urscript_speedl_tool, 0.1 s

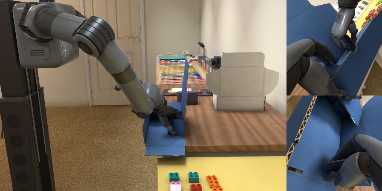R 111 447 1136, 36 92 -15, 42 -2 91, 0, tips 15 36 123, 24 50 122, 6 51 123, -13 53 119. L 27 403 1301, 30 91 -27, -67 40 63, 65, tips 17 -6 124, 27 -84 125, 6 -91 124, -17 -92 121. Base. Camera 1247, -1 25 97, 100 4 0

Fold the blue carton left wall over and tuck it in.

speedl(in_tool([0.000, 0.000, 0.000, 0.00, 0.00, 0.00]), a=5) # right
rq_move(255) # right
set_thumb([0.000, 0.000, 0.000]) # right
set_index([0.000, 0.000, 0.000]) # right
set_middle([0.000, 0.000, 0.000]) # right
set_ring([0.000, 0.000, 0.000]) # right
speedl(in_tool([0.005, -0.001, -0.001, 0.00, 0.00, 0.00]), a=5) # left
rq_move(135) # left
set_thumb([0.000, 0.000, 0.000]) # left
set_index([0.000, 0.000, 0.000]) # left
set_middle([0.000, 0.000, 0.000]) # left
set_ring([0.000, 0.000, 0.000]) # left
set_base([0.000, 0.000, 0.00])
